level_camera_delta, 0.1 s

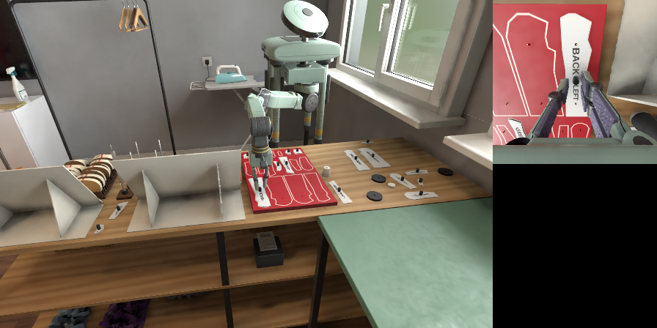R 35 609 919, 0 100 0, -99 0 -12, 21. Base. Camera 666, -2 49 87, 100 4 0

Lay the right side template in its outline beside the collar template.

R517478500500500500507 B500500500
